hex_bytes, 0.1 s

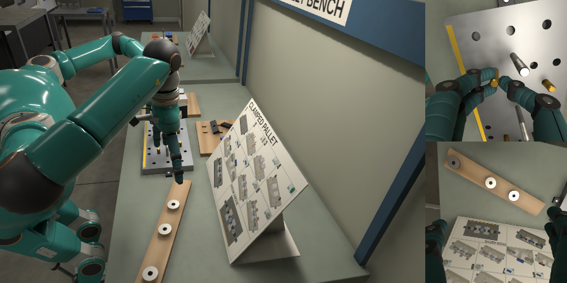R -89 403 520, 0 100 0, -40 0 92, 126, tips 0 -75 146, 12 74 147, -12 74 147. L -208 594 1004, 0 100 1, 100 0 -4, 2, tips 0 12 145, 12 -9 147, -12 -6 147. Base. Camera 663, 2 56 83, 100 -3 0

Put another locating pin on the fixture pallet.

8008008008008008000008008008008008008008008008007FF80081C800800800FFF800800800800800800800800800800800800
